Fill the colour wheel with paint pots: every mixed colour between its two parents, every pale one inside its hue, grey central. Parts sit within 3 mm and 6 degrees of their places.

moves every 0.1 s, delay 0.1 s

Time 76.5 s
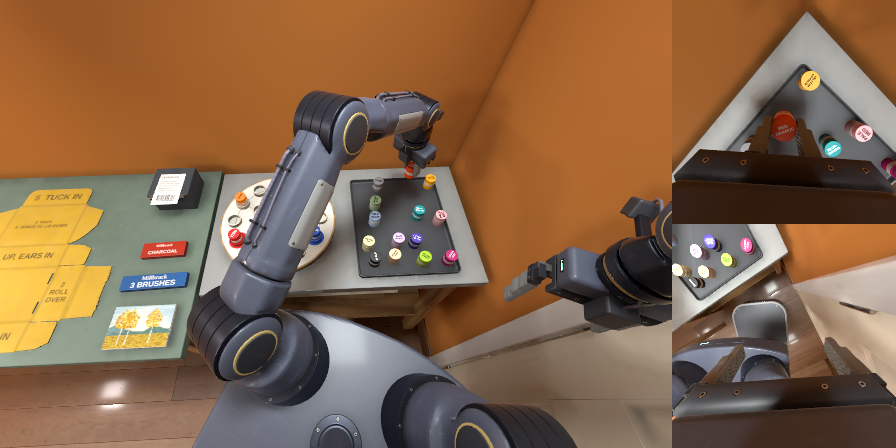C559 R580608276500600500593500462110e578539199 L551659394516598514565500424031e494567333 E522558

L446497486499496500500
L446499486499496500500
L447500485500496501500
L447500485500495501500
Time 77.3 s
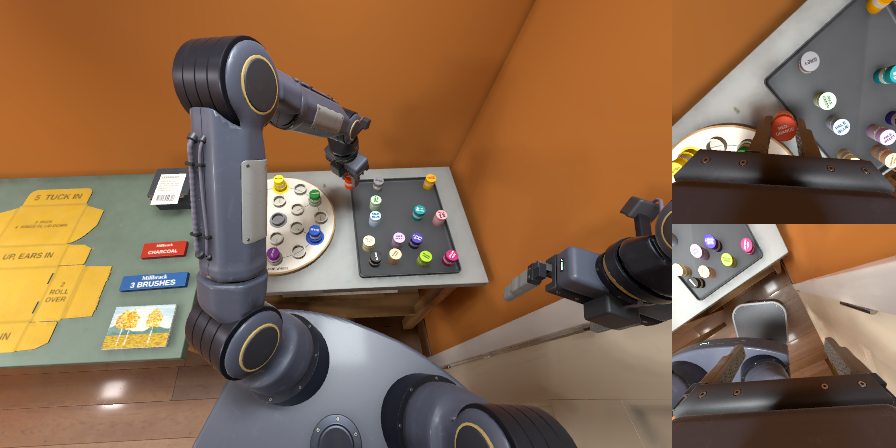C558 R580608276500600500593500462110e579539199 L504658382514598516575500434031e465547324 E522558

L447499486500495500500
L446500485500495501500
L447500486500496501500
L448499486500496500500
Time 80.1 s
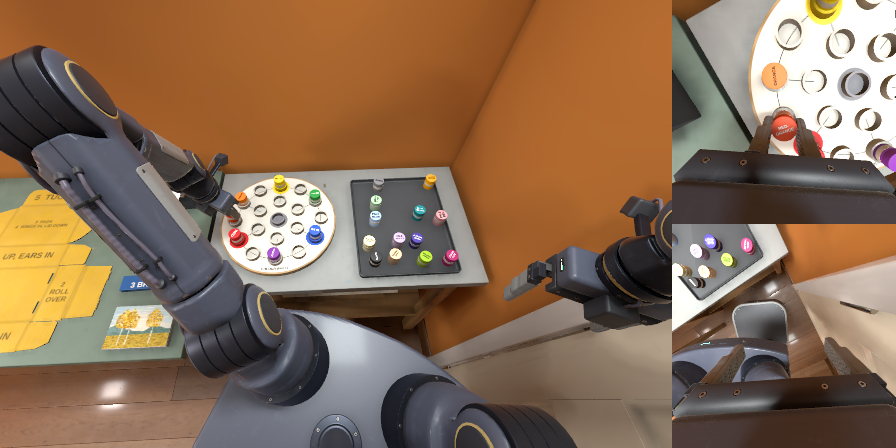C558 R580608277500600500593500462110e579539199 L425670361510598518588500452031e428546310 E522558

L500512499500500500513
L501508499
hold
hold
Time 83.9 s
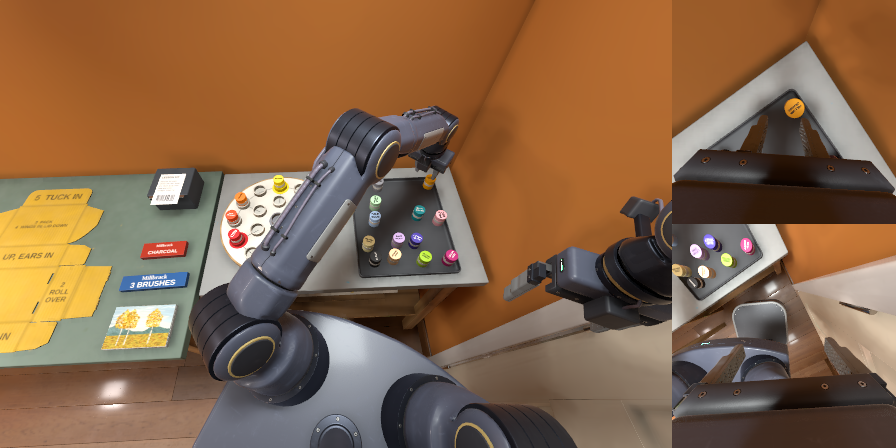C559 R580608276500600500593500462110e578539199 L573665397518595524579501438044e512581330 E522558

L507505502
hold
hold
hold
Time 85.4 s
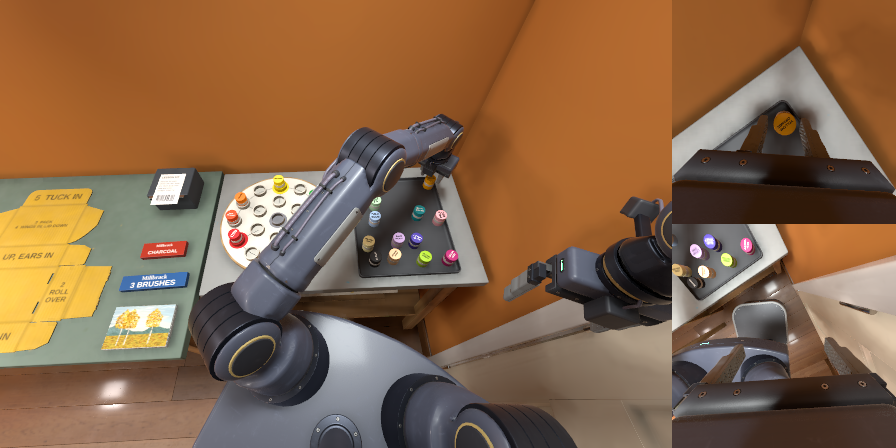C559 R580608276500600500593500462110e578539199 L575674398519595524579500438044e514588331 E522558

L499507500
L499501500
hold
L499500499500500500490
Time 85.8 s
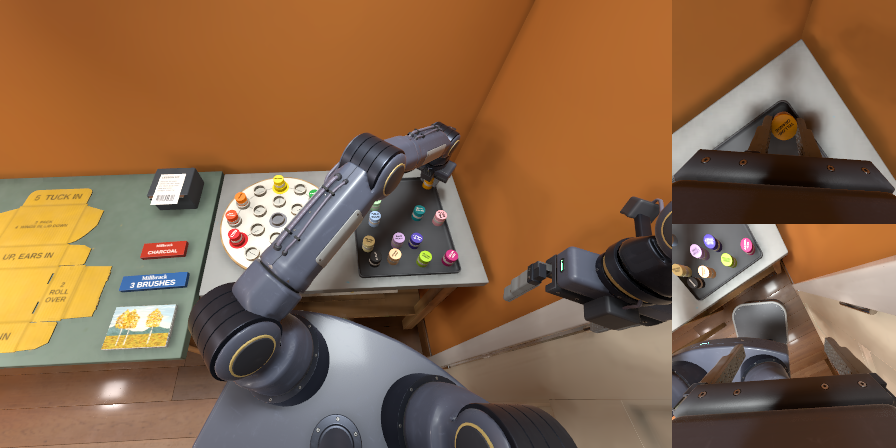C558 R580608276500600500593500462110e578539199 L575677398519595524579500438031e514590332 E522558

L499500499500500500490
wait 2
L499487499
L497473499
L490461499
L479459498500499500500
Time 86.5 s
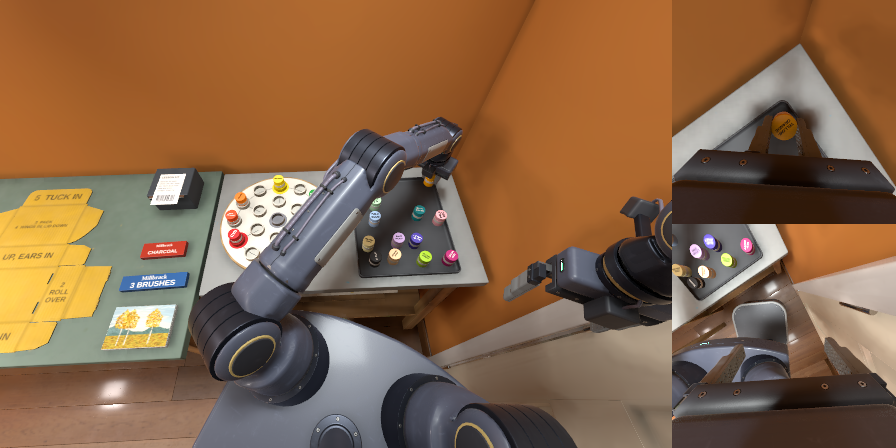C559 R580608276500600500593500462110e578539199 L575669398519595524579500438031e512582330 E522558

L464468497500498500500
L451483496500498500500
L444493497500498500500
L442497496500497500500
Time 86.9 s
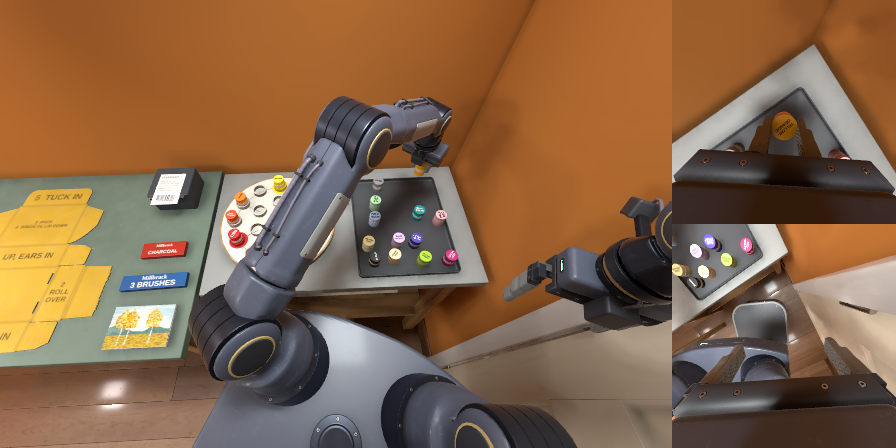C558 R580608276500600500593500462110e578539199 L558658397518595525580500440031e500565329 E522558

L443499496499497500500
L443500496499497500500
L443500496500497500500
L444499496500497500500
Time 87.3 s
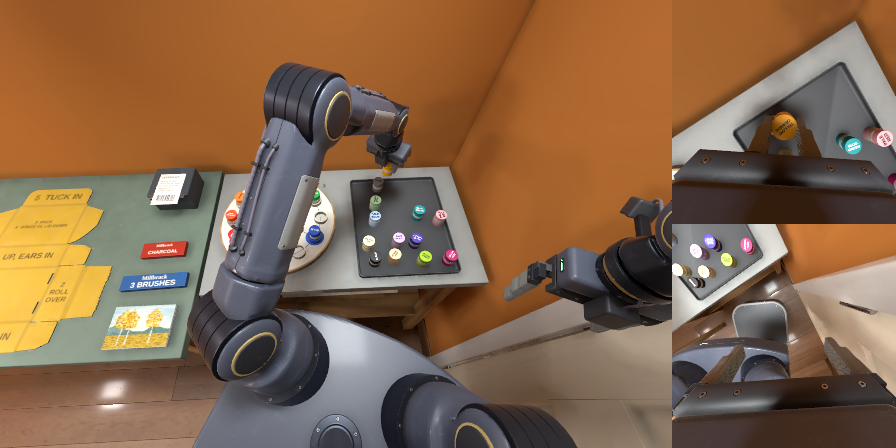C559 R580608276500600500593500462110e578539199 L533658395518595526583500444031e485555328 E522558

L444499496500497501500
L442499496500497501500
L443499495500497500500
L442500495500497500500
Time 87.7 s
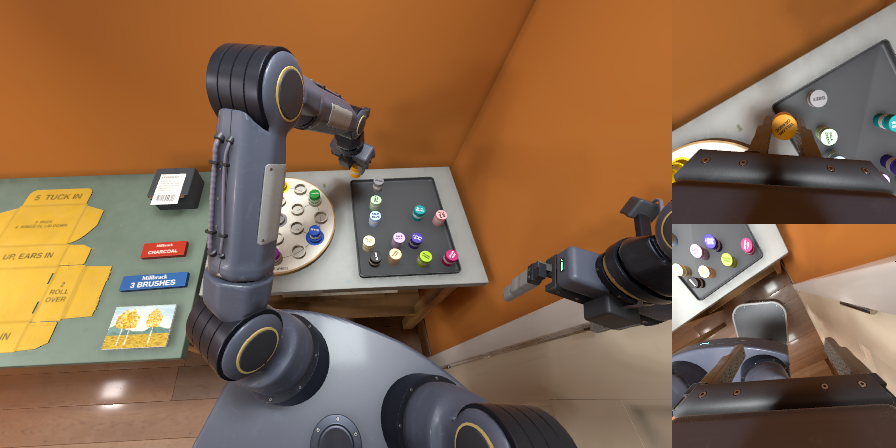C559 R580608276500600500593500462110e578539199 L509658394516595527585500448031e470549326 E522558

L443500496500497500500
L444499496500497500500
L444499496500497500500
L445499496500497500500
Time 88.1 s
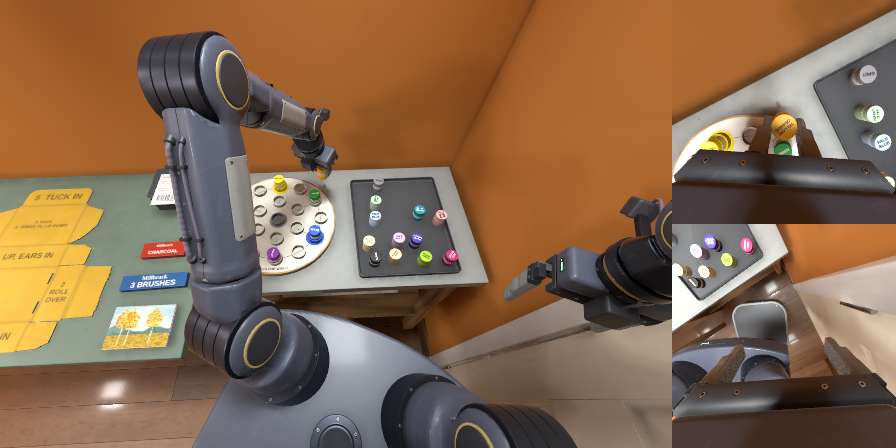C559 R580608276500600500593500462110e579539199 L484658392515595528588500452031e455547323 E522558

L443499496500497500500
L444499496500497500500
L444501496500497500500
L447504496500498501500
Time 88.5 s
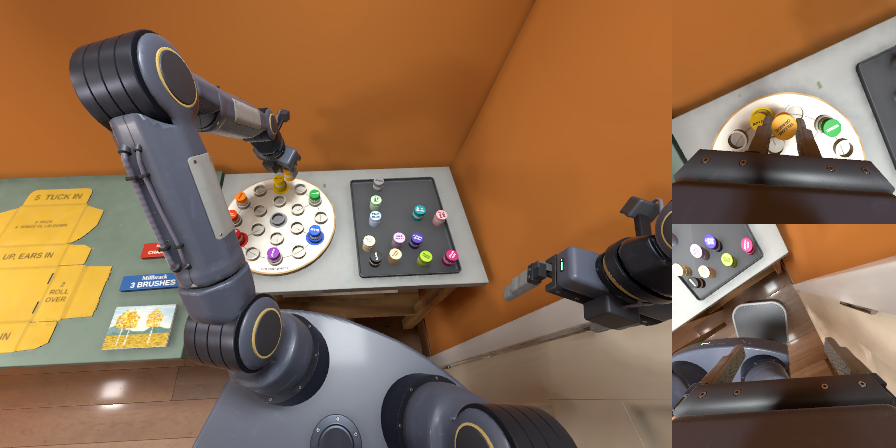C558 R580608276500600500593500462110e579539199 L459658391514595528590500456031e441547320 E522558

L453511496500498501500
L461518496500498500500
L477521498
L492518499
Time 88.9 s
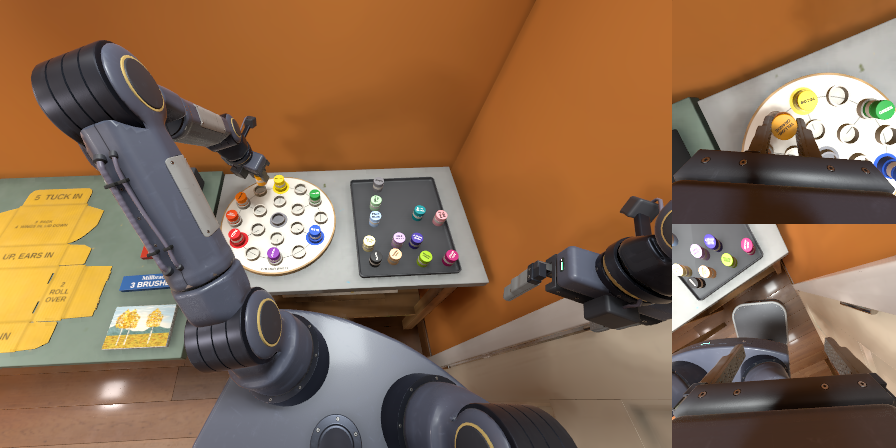C558 R580608277500600500593500462110e579539199 L440664390513595528591500458031e433551321 E522558

L498510499
L500503499
hold
hold
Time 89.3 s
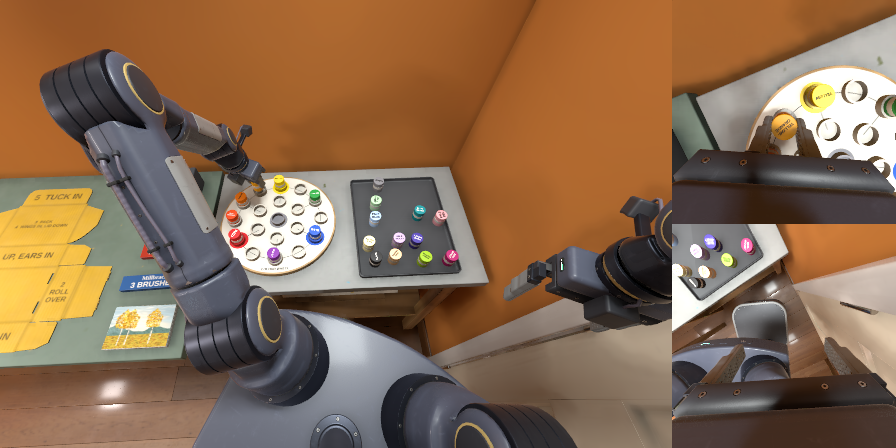C559 R580608277500600500593500462110e579539199 L439669390513595528591500458031e432553323 E522558

hold
hold
L501499498
hold
L501499499
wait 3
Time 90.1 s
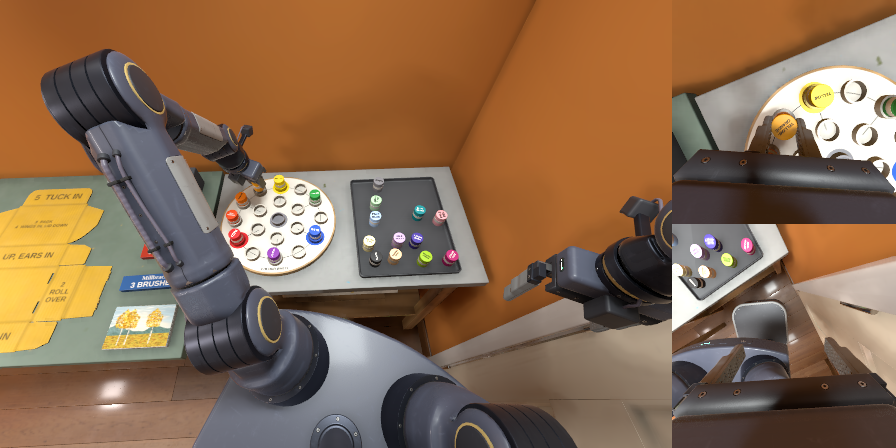C559 R580608277500600500593500462110e579539199 L440669390513595528591500458031e433553323 E522558

L500501499
L501504499
L501509499
L500512499
L500509500
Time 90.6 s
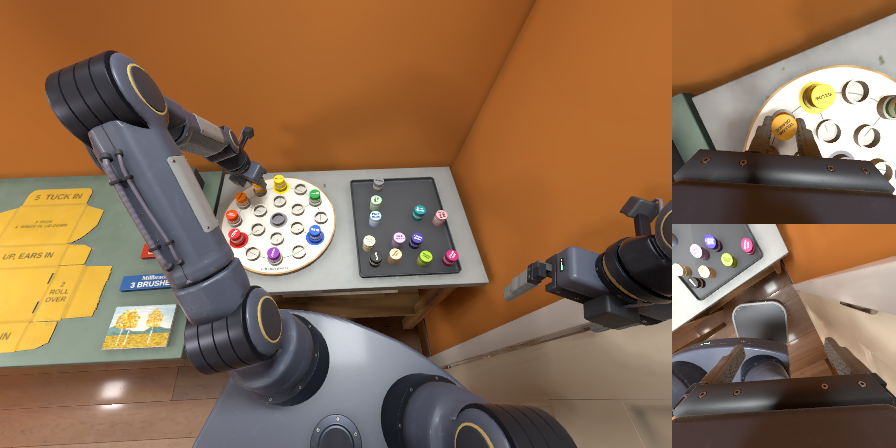C558 R580608277500600500593500462110e579539199 L440672390513595528591500458031e432555325 E522558

L500502500
hold
hold
L500500499500500500513
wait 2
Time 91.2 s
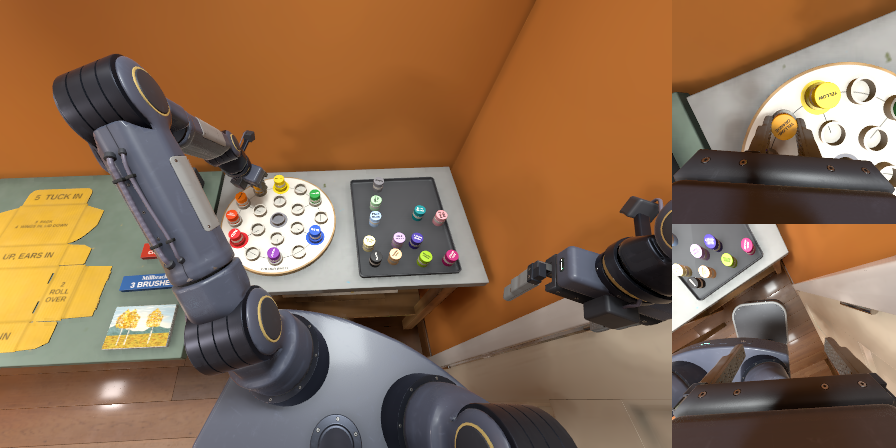C558 R580608277500600500593500462110e579539199 L440673390513595528591500458031e432555325 E522558

hold
hold
hold
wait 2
L501483499
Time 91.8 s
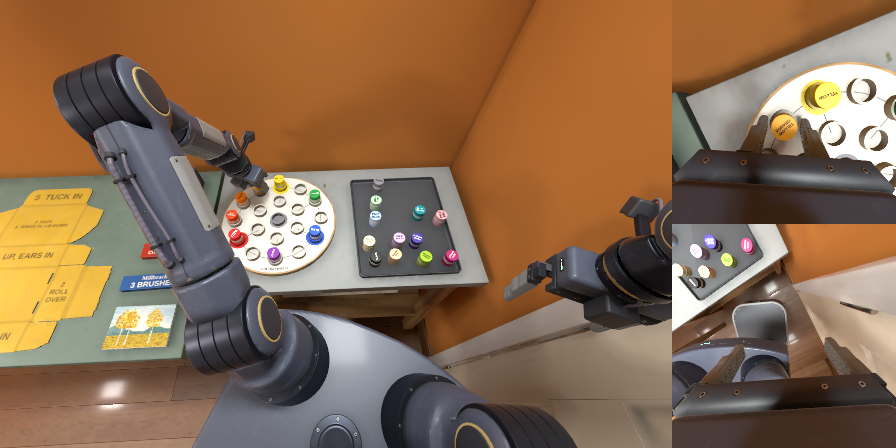C558 R580608277500600500593500462110e579539199 L440673390513595528591500458044e432555325 E522558

L505469497
L521472488499501501500
L538486479498503501500
L549494475498504501500
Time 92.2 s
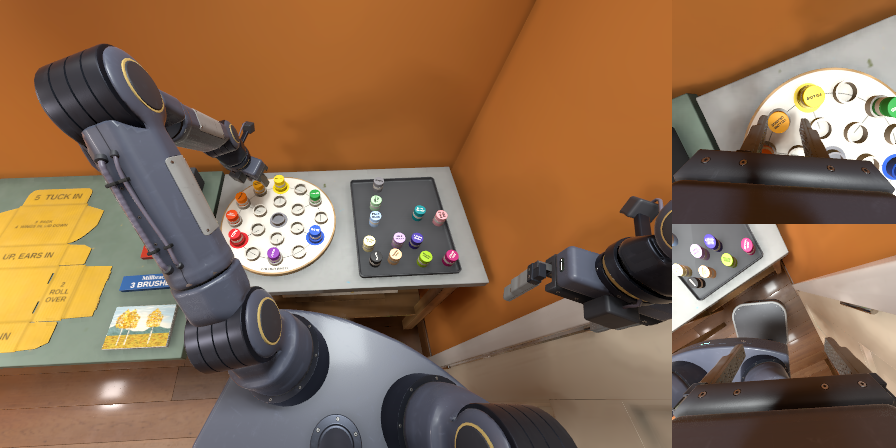C558 R580608277500600500593500462110e579539199 L446664387513595527590500457044e438548319 E522558

L550498474497504502500
L550499475497504502500
L550500474497505502500e535491497
L548500474497505502500e535492496
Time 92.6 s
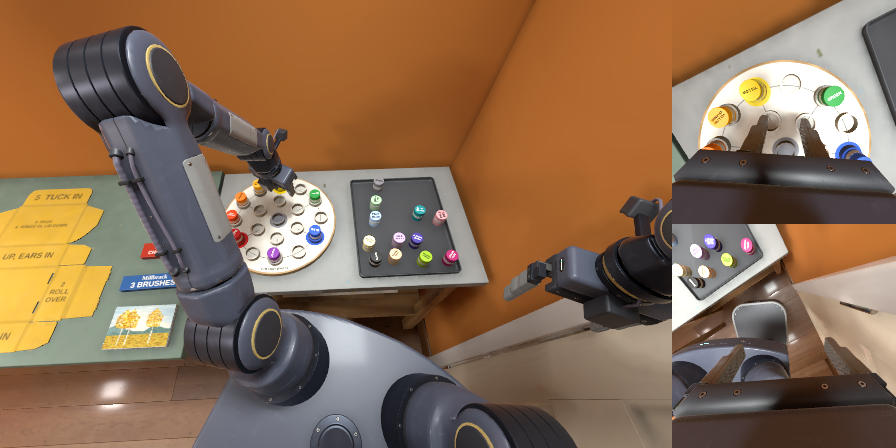C558 R580608277500600500593500462110e579539199 L468663376511597523587501452044e451543317 E522558

L549499474497505503500e534494495
L549499474496506503500e533496495
L549500474496506502500
L550500474496506502500
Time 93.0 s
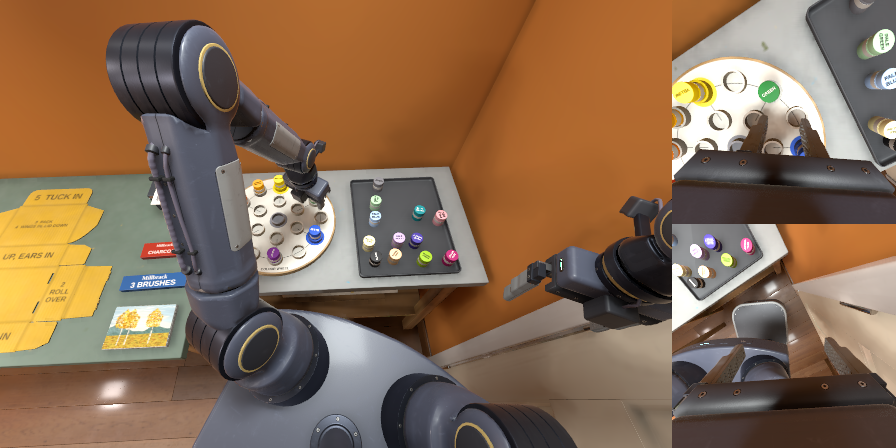C558 R580608277500600500593500462110e579539199 L489663365509598517583502444044e466541315 E522558

L548500474496505502500
L549499474496505502500
L550499474497506502500
L549499475497506502500
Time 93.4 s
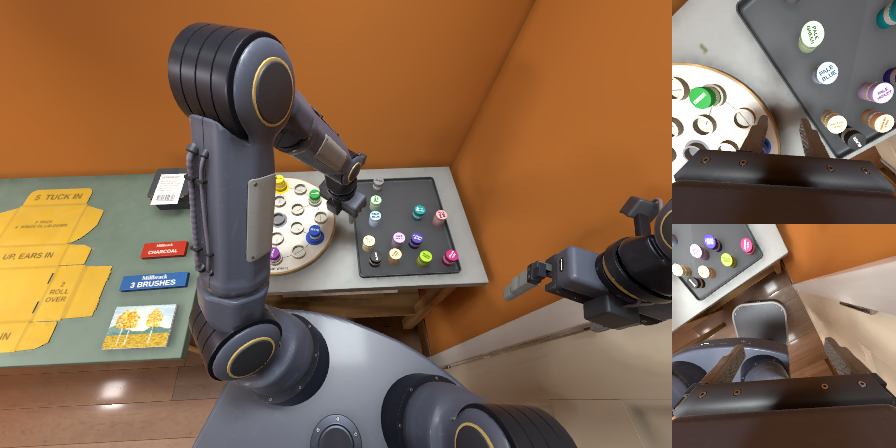C558 R580608277500600500593500462110e579539199 L511663353506599510578502438044e480541312 E522558

L549500474496505502500
L548500474496505502500
L548500475497505502500
L549500474497505502500
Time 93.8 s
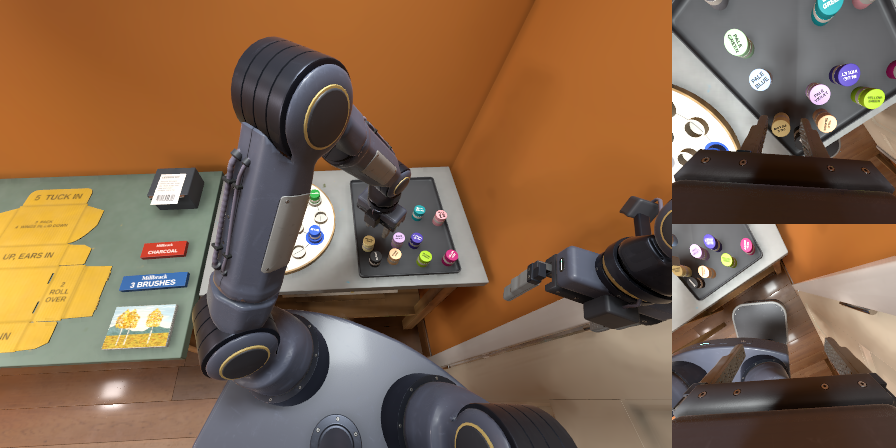C558 R580608277500600500593500462110e578539199 L533664342503600505573501431044e494545308 E522558

L547501475497504502500
L545503477498504501500
L538506480498503501500
L527508485
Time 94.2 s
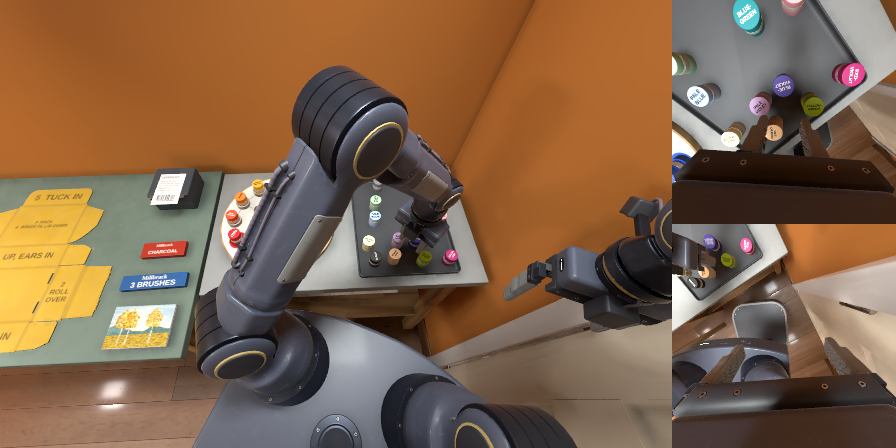C558 R580608277500600500593500462110e578539199 L553665332500600501568501427044e507551305 E522558

L516509491
L507506496
L501501499500501499500
hold
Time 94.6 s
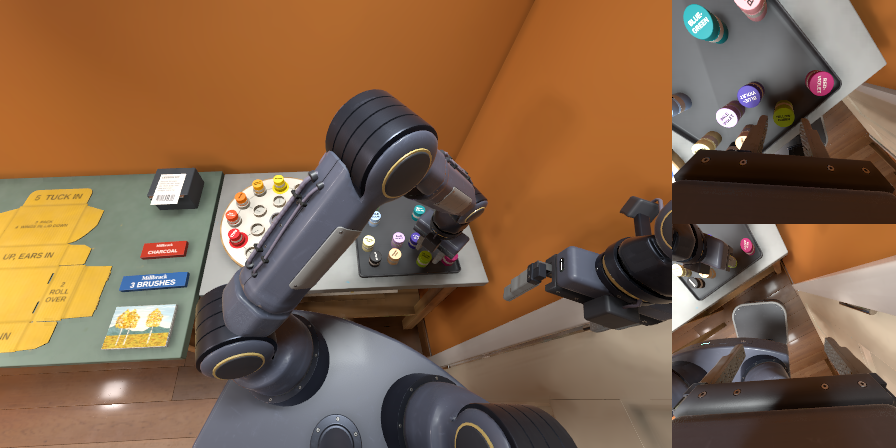C558 R580608277500600500593500462110e578539199 L560668329500600500568500427044e511553304 E522558

hold
hold
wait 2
L498500500
hold
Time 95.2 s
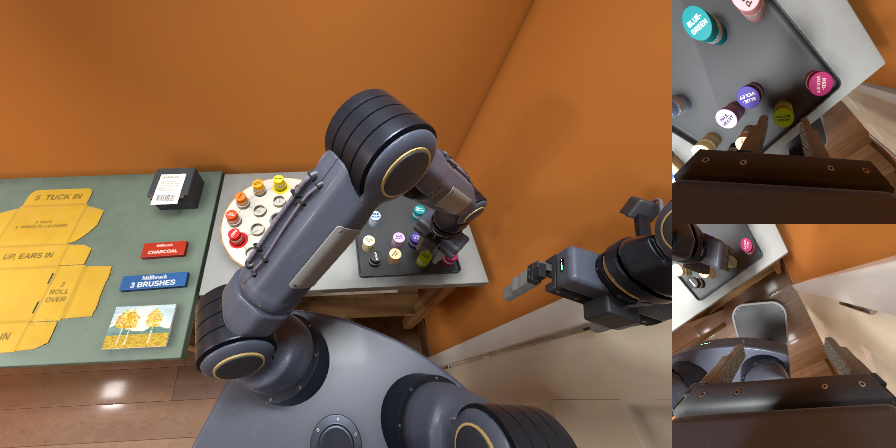C558 R580608277500600500593500462110e578539199 L559668329500600500567500426044e510553304 E522558

hold
hold
L499505500
L499512500
L499519500
